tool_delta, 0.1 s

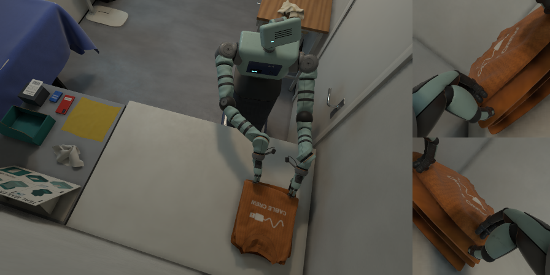R 267 1224 331, -6 95 -32, -17 -32 -93, 23, tips 12 22 104, 18 57 105, 4 57 105. L 441 1238 265, -10 95 -31, 28 32 90, 19, tips 13 -23 105, 17 -55 105, 4 -55 105. Base. Camera 1315, 1 91 42, 100 -1 0

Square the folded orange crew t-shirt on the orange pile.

R500505501499500500499t500500501i500500500m500500500 L500495499500500500500t500499499i500500500m500500500
